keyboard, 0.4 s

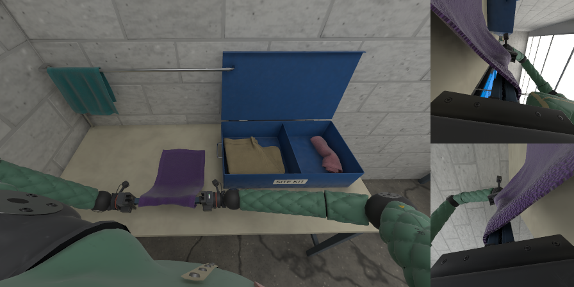R -128 755 326, -100 4 -2, 4 99 17, 3. L -277 757 324, 100 4 2, 5 -99 -16, 3. Base. Head 20 49. Camera 860, 0 76 65, 100 0 0

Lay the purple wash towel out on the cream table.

R> f21 s8 i14 q1 l2 L> f20 s8 i14 e1 j3
